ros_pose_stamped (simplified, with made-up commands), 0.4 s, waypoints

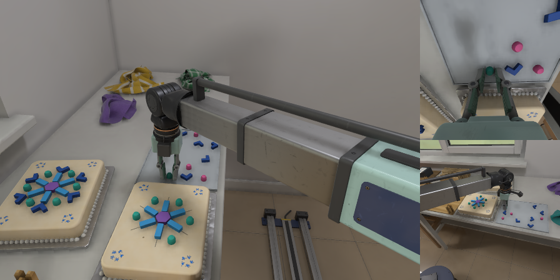R 792 151 25, 0 0 -100, -57 -82 0, 22. Base. Camera 208 379 538, 72 -44 -54, -51 -86 3
pose: {position: {x: 0.7921, y: 0.1508, z: 0.0251}, orientation: {x: -0.954, y: 0.299, z: -0.001, w: 0.002}}
gripper: {position: 0.0222}
base: {forward: 0.0000, left: 0.0000, turn_left: 0.000}

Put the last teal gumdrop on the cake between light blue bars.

pose: {position: {x: 0.7923, y: 0.1508, z: 0.0215}, orientation: {x: -0.954, y: 0.299, z: -0.002, w: 0.002}}
gripper: {position: 0.0142}
